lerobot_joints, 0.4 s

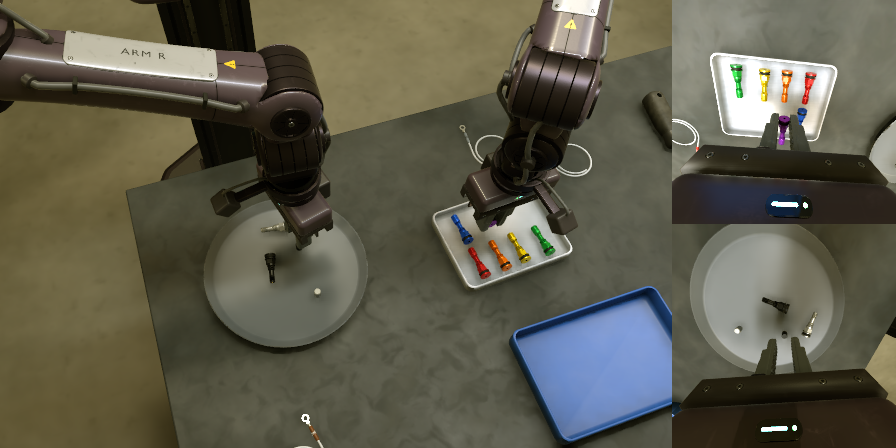R joints 96 8 -109 93 -71 4 71, 433 22 55, 0 1 -100, -97 -23 -1, 20. L joints 98 49 -115 91 -72 7 -45, 498 288 50, -4 -1 -100, 5 -100 0, 15. Torso joints 724. Base. Camera 837 -70 824, -45 17 -88, 32 95 1
{"right_j1.pos": 95.9, "right_j2.pos": 8.2, "right_j3.pos": -109.3, "right_j4.pos": 93.2, "right_j5.pos": -70.7, "right_j6.pos": 4.4, "right_j7.pos": 71.3, "right_grip.pos": 18, "left_j1.pos": 98.3, "left_j2.pos": 49.0, "left_j3.pos": -115.2, "left_j4.pos": 91.3, "left_j5.pos": -72.5, "left_j6.pos": 6.6, "left_j7.pos": -45.5, "left_grip.pos": 13, "t1.pos": 724.5, "forward.pos": 0.0, "left.pos": 0.0, "turn_left.pos": 0.0}

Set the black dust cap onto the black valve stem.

{"right_j1.pos": 95.5, "right_j2.pos": 7.4, "right_j3.pos": -109.4, "right_j4.pos": 92.4, "right_j5.pos": -71.0, "right_j6.pos": 4.2, "right_j7.pos": 69.9, "right_grip.pos": 18, "left_j1.pos": 98.3, "left_j2.pos": 49.0, "left_j3.pos": -115.3, "left_j4.pos": 90.8, "left_j5.pos": -72.6, "left_j6.pos": 6.8, "left_j7.pos": -45.8, "left_grip.pos": 0, "t1.pos": 723.9, "forward.pos": 0.2, "left.pos": 0.0, "turn_left.pos": 0.0}
